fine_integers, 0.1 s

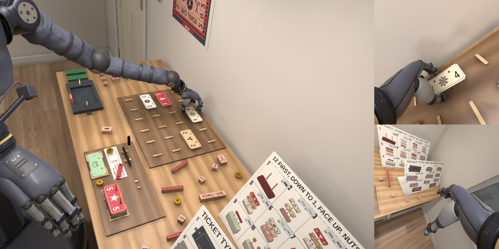R 571 -215 407, 0 0 -100, 100 0 0, 96, tips 15 -12 123, 21 106 124, 4 106 125, -13 107 122, -28 104 102. L 527 667 23, 2 2 -100, -67 -74 -3, 54, tips 15 -11 124, 24 -80 125, 6 -80 125, -10 -40 66, -21 -39 59. Base. Camera 880 -425 882, -24 73 -64, 92 39 10
57126,-21462,40721,-22210,-22214,2,9600,1494,-1204,12306,2111,10564,12424,395,10632,12533,-1255,10667,12163,-2814,10435,10223,52722,66713,2333,-29065,11158,-177,5389,1484,-1136,12417,2377,-8029,12545,603,-8022,12536,-968,-4045,6576,-2115,-3867,5920,0,0,0

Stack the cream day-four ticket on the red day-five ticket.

57162,-21424,40718,-22214,-22213,7,9600,1492,-1200,12307,2112,10562,12425,393,10631,12533,-1256,10666,12164,-2815,10434,10224,52746,66763,2223,-29045,11140,-188,3309,1475,-1714,12416,2381,-7404,12544,654,-7445,12540,-976,-4041,6560,-2086,-3855,5893,1,8,-2
